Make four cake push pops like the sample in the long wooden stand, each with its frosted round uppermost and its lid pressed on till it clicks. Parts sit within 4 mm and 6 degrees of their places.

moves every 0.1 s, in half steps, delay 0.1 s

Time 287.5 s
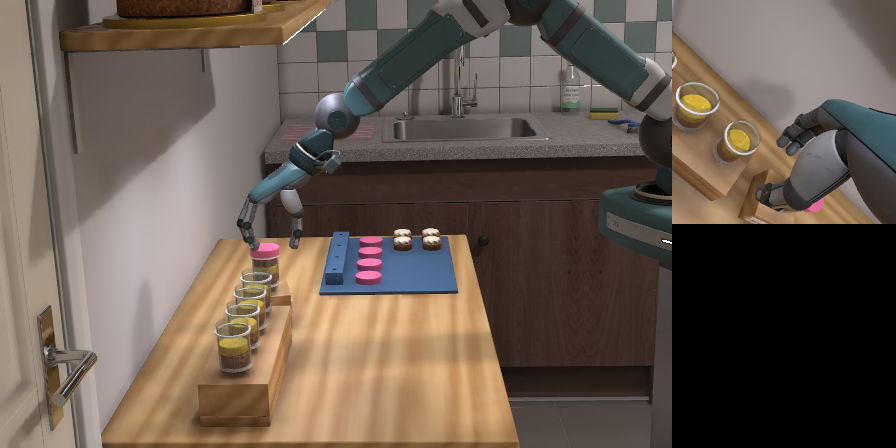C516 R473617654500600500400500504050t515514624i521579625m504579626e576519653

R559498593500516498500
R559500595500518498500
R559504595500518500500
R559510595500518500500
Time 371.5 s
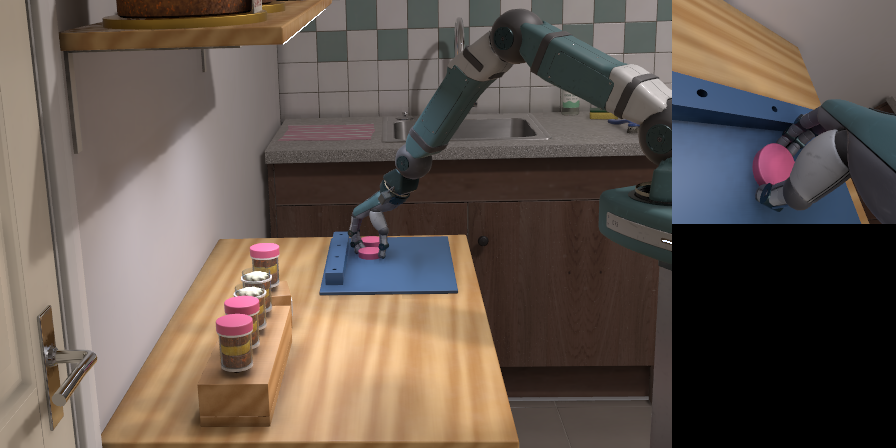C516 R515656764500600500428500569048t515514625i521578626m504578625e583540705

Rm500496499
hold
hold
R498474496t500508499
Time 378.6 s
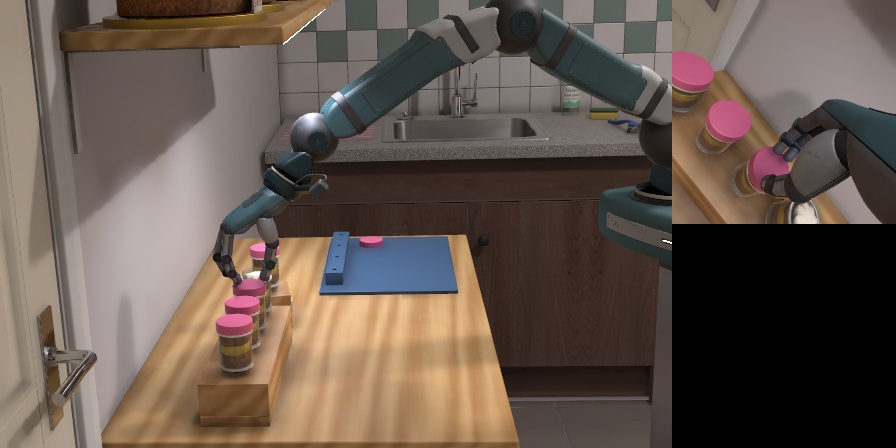C516 R463621620500600500401500484026t515526624i521566625m504568625e569529641

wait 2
R500502500
R500506500
R500510500
R500510500
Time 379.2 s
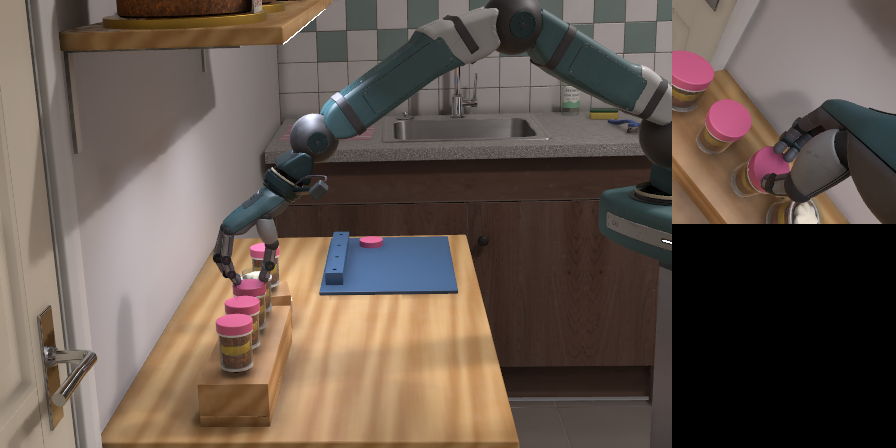C516 R463622620500600500401500484027t515526625i521568625m504568625e569529641

R500516500500500500500
R500520500
R502522502
R500526502
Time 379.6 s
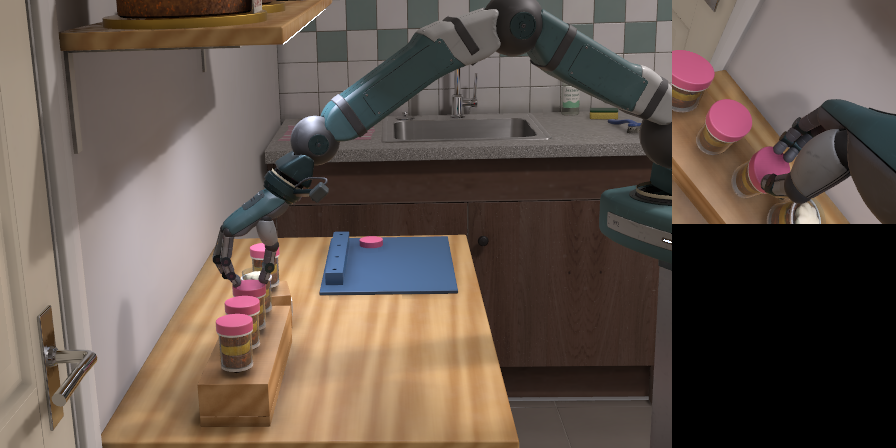C516 R463622620499600500401499484027t515525624i521567625m504568625e568529641

R500530502
R500536502
R500540502
R496504500i500502501
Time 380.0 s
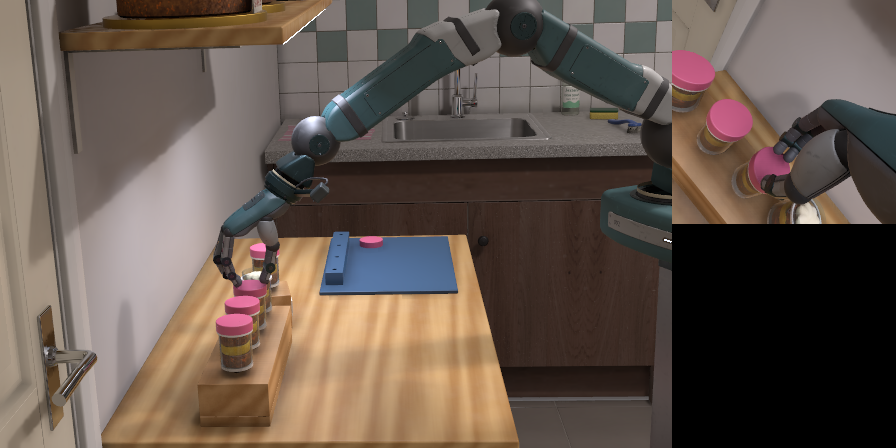C516 R463622620499600500401499484027t515525624i521567625m504568625e568530641

hold
R498504502
Ri500499500
hold
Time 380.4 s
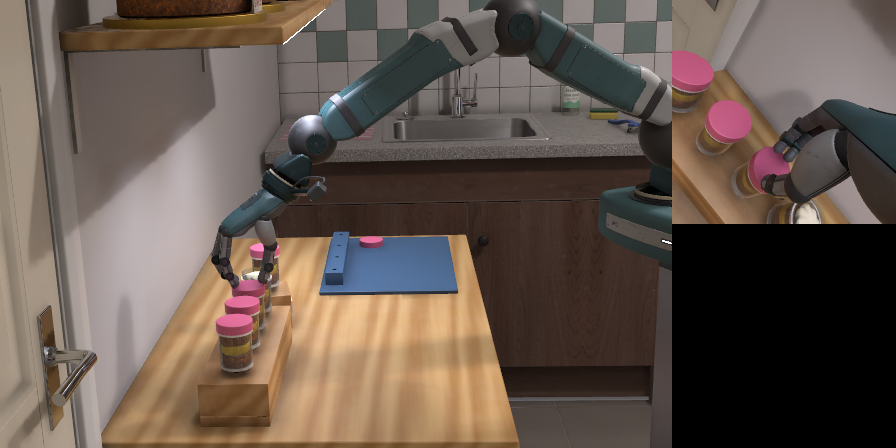C516 R463622620500600500401500484028t515525624i521569626m504568625e568530641

Ri500499499
R502504504t500496500i500503499m500504500
R506490518500502500500t500483499i500516499m500515500
R513474536500506500500t500481499i500519499
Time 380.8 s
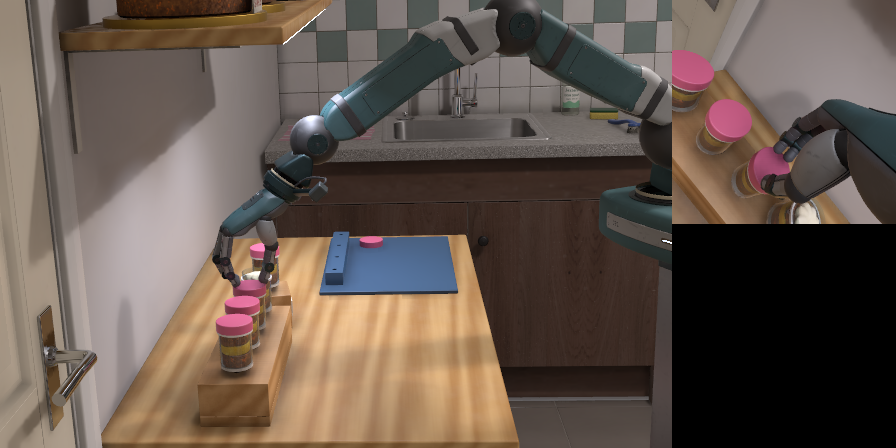C516 R463622620500600500401500484029t515525625i521568625m504569625e568529641

R523472564500510500500t500487500i500513500
R531484590500514500500t500497500i500503500
R533496604500516500500i500498501
R534500608500518500500
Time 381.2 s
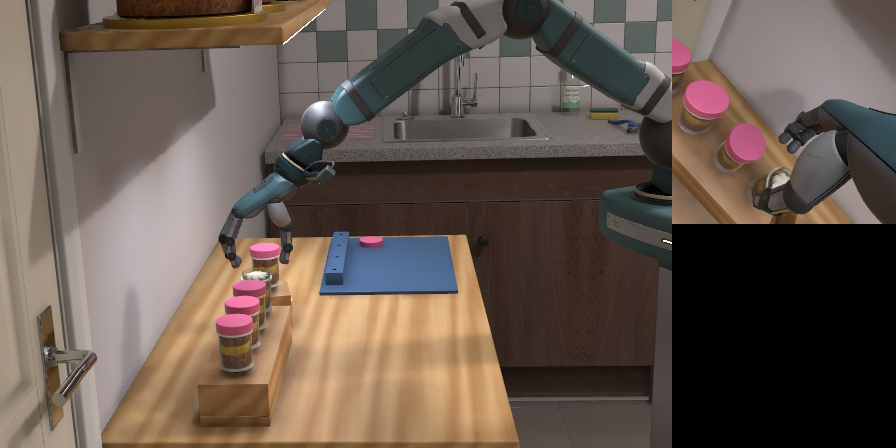C516 R467617633500600500400500491060t515509624i521585625m504583625e573523646

R536500608500518498500
R536498608500518498500
R536500610500518500500
R536500610500518500500
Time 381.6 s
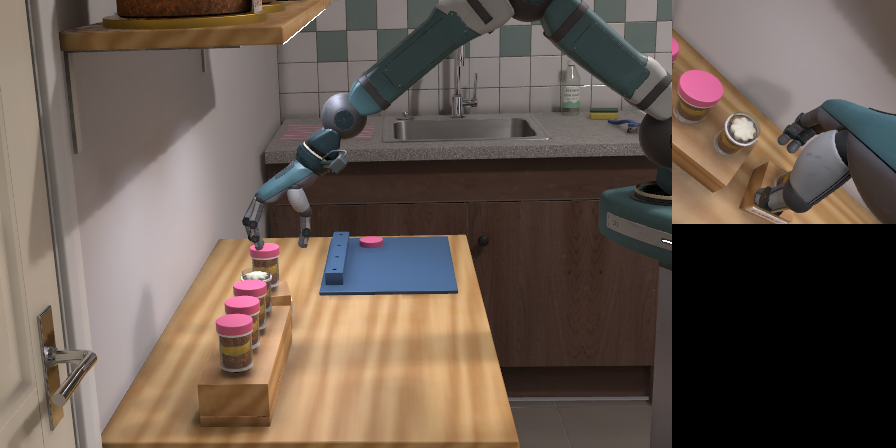C516 R475617656500600500400500505058t515510624i521583626m504583625e578517655

R536500608500520500500
R536502608500520500500
R534508610502520498500
R536514610502518498500
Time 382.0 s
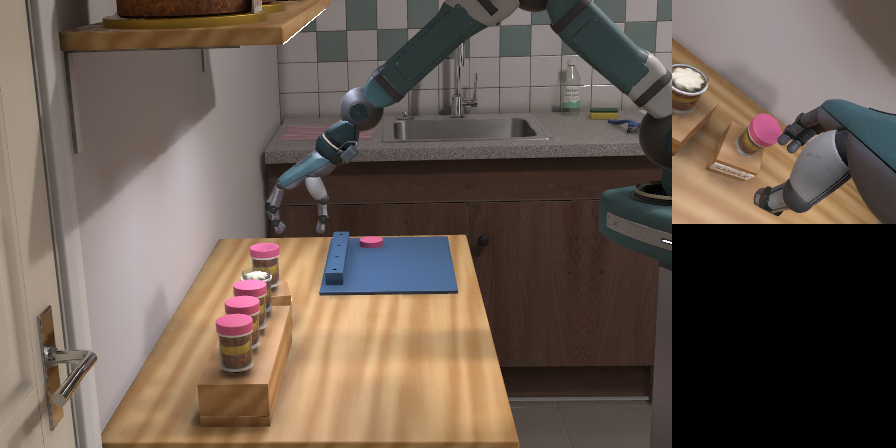C516 R482617679499600500402499520058t515510624i521583626m504583625e582514663

R536522608500520500500
R535526606500520500500
R535530606500518500500
R535530606502518500500
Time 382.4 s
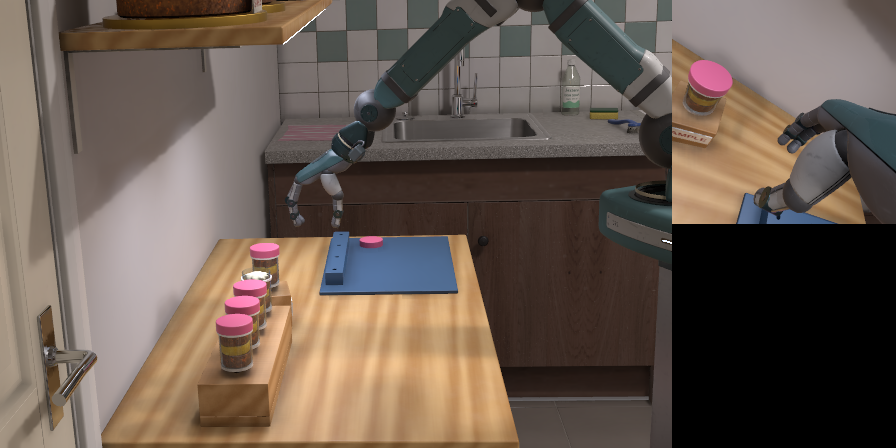C516 R489622702500600500406500534058t515510624i521583626m504583625e583515672

R535528606500520500500
R535528606500520500500
R535528606502518500500
R535530606502518500500
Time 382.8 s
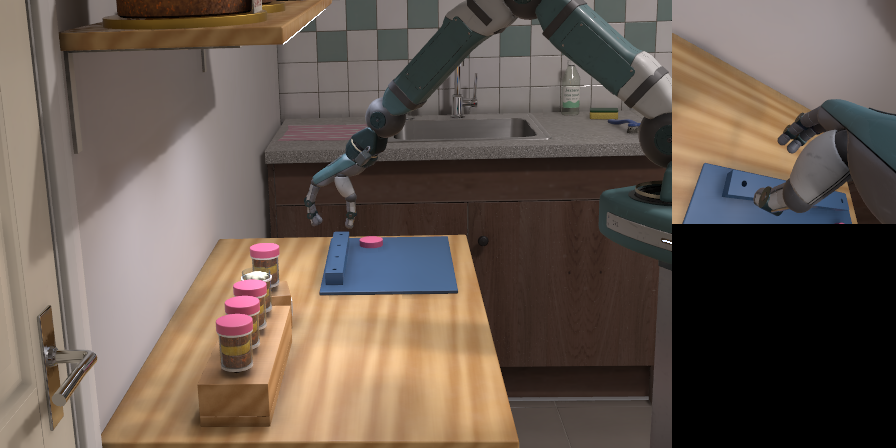C516 R496628724500600500412500548058t515510624i521583626m504583625e583519682

R535528606500518500500
R537528603500518500500
R537530603500518500500
R535530604502516500500
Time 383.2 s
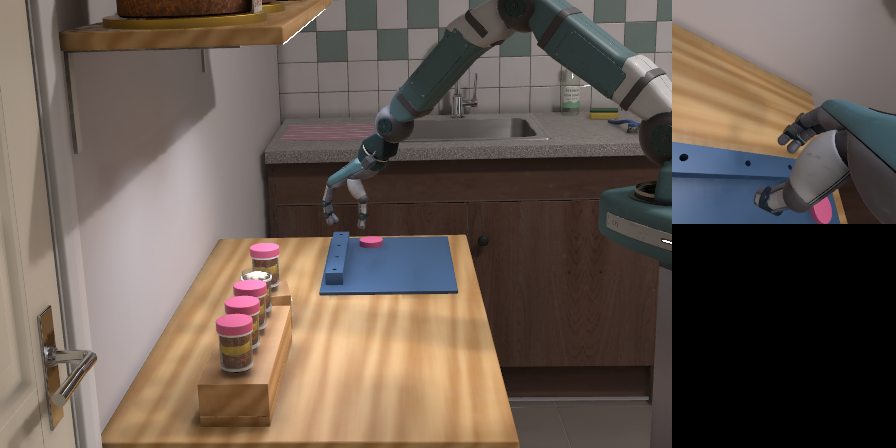C516 R504635747500600500420500560058t515510624i521583626m504583625e584526693

R535528606502516500500
R537528603502516500500
R537530599500516500500
R533534596500516502500
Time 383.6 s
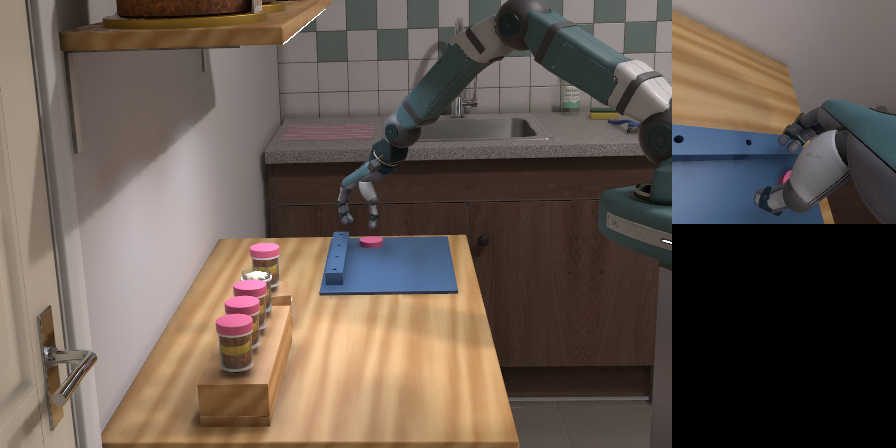C516 R511641769500600500428501569058t515510624i521583626m504583625e585535704

R525540572502510502500
R517542544502506500500
R508526520
R504508506
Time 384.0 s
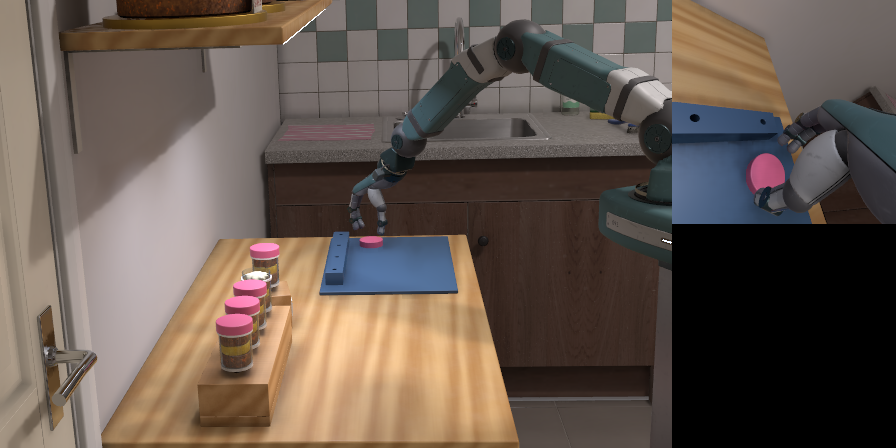C516 R516649785500600499434500575058t515510624i521583626m504583625e585546712

hold
hold
R500500500
R500504500
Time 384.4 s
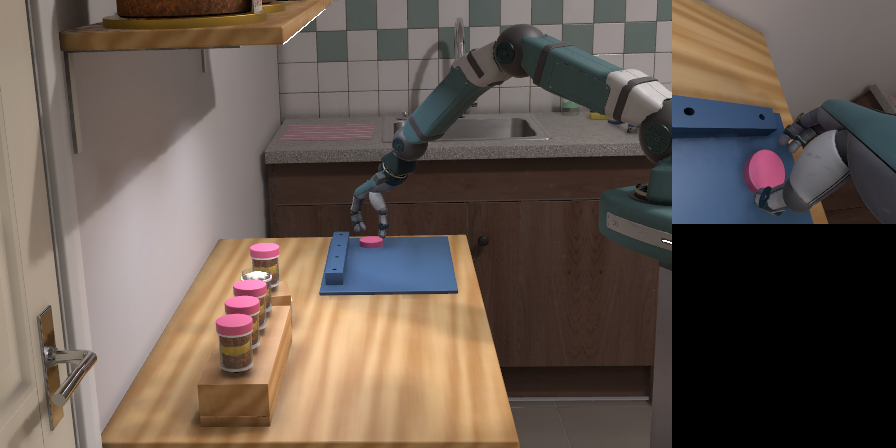C516 R516651786500600500434500575058t515510624i521583626m504583625e586547712

R502508500
R502510500
R500510500
R500510500
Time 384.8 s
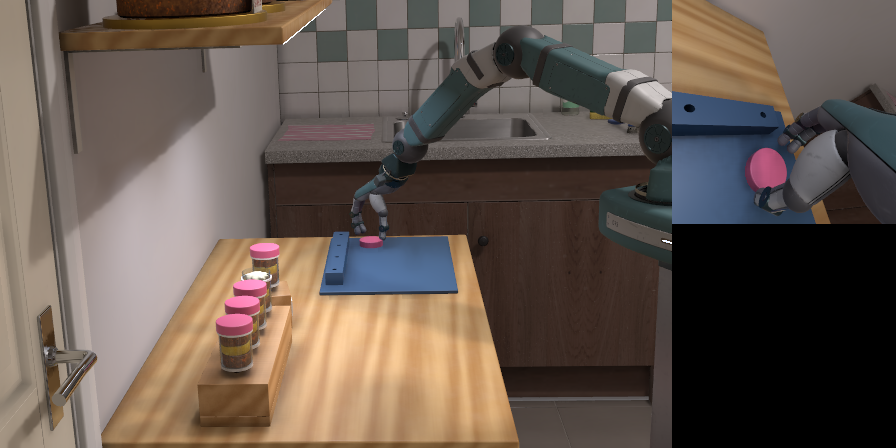C516 R516652786500600500434500575058t515510624i521583626m504583625e585548713

R500510498
R500510500
R500508500
R500508500
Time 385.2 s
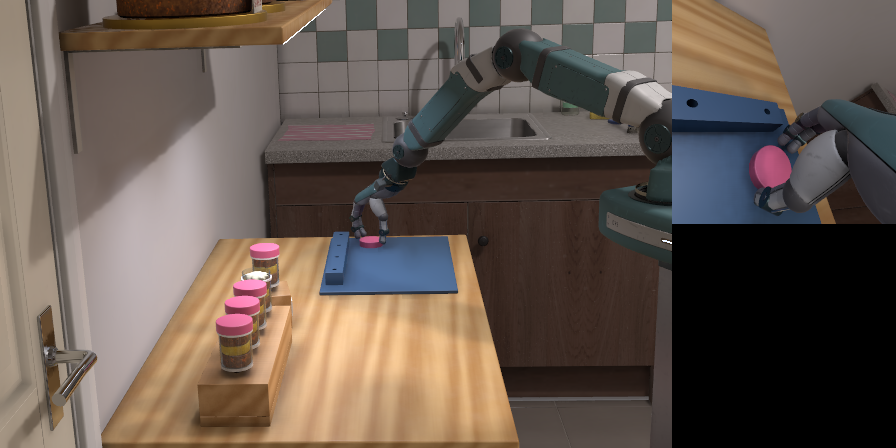C516 R516654786500600500434500575058t515510624i521583626m504583625e585549713

R500508500
R500506500
hold
Rt500505500i500496500m500495500
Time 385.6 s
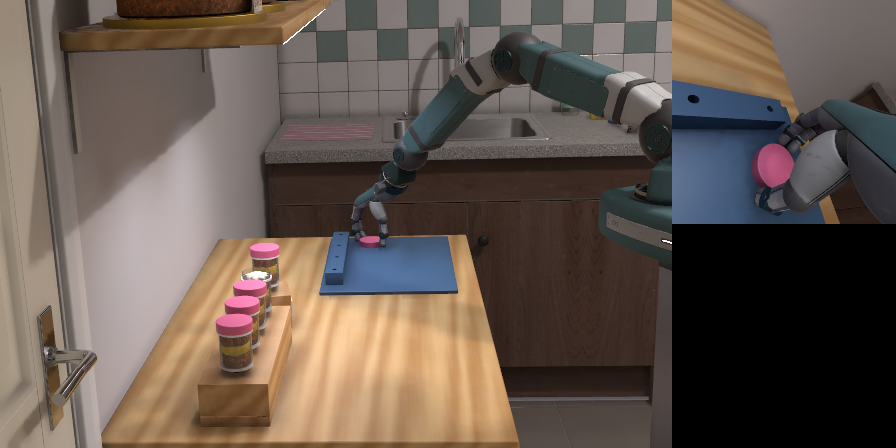C516 R516656786500600500434500575058t515510624i521583626m504583625e585551713

Ri500495500
Rt500505500m500495500
Rt500504500i500495500m500495500
Rt501500500i500499500m501500500
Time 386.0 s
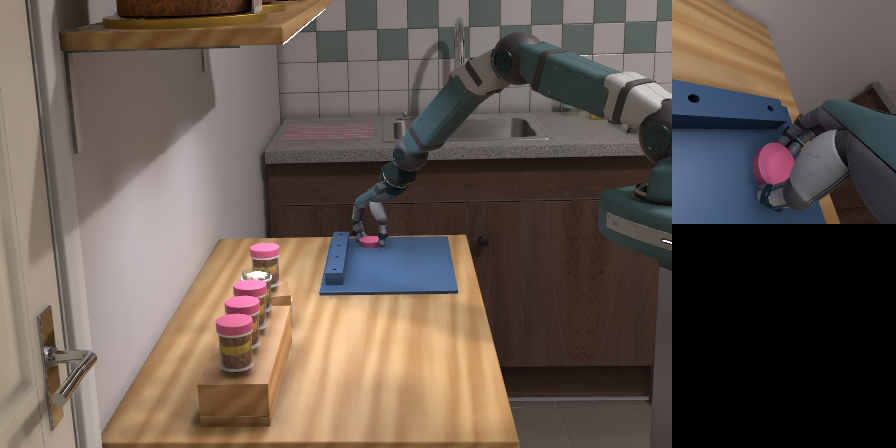C516 R516656786500600500434500575048t515514624i521578626m504578625e585551713

Rt500504500i500497500m500499500
Rt500508499i500496499m500499499
hold
Rt500509499i500494499m500497499
Rm500496500
hold
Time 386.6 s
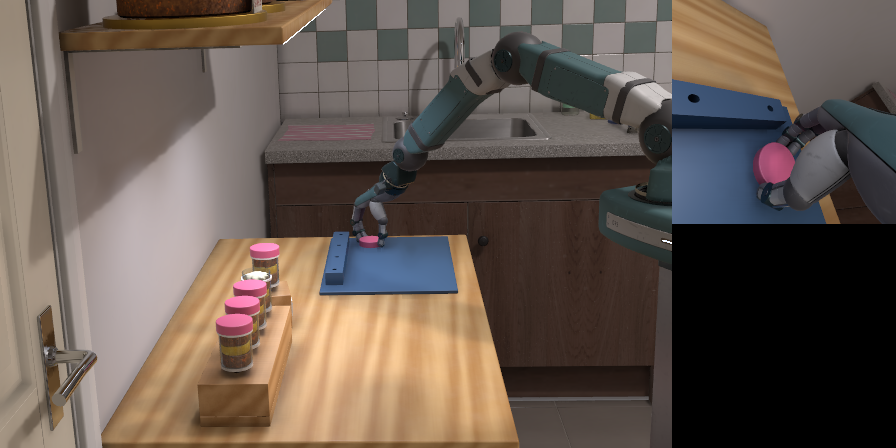C516 R516656786500600500434500575047t515516624i521578625m504578625e585551713

R500496498
R498474494500498500500
R494448488
R485436462500494500500
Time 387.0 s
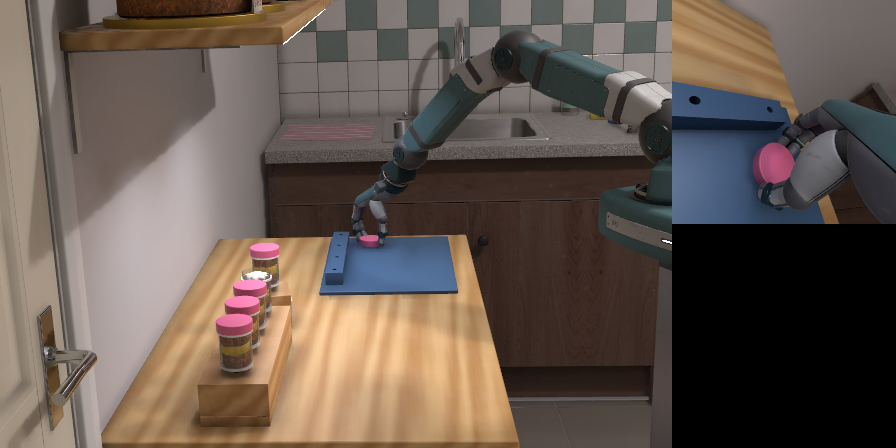C516 R516654785500600500434500575047t515516624i522578625m504577625e585549713

R475440432500490500500
R467452410500486500500
R463464401500484500500
R461468399500484500500
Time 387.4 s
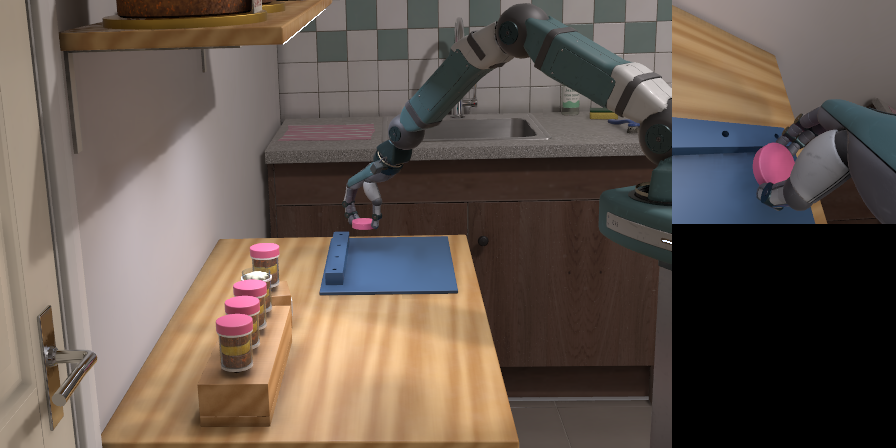C516 R512641772500600501429499570047t515516624i522578625m504577625e585536705

R461470397498484498500
R461470395498482498500
R461470397500482500500
R459470397500482500500
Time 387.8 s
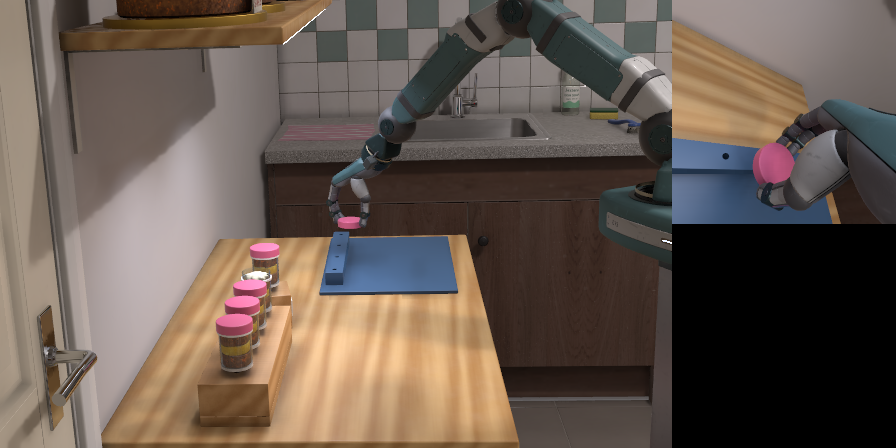C516 R504635750500600500420500560047t515516624i522578625m504577625e584526694

R459472397498482500500
R460472395498482500500
R461470395500480500500
R461470395500480500500
